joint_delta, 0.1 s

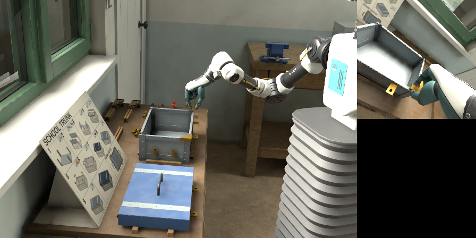R joints 8 44 122 24 -89 40, 458 -400 157, 2 -1 -100, 93 -36 2, 3, tips 15 33 124, 16 57 125, 7 46 63, -10 43 56, -22 42 51. Torso joints 311. Base. Camera 972 1138 765, -26 -89 -38, -96 26 4

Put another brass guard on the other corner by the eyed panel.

R502496498497500497497t501515495i502486495m500500500r500500500l500500500 B500500500
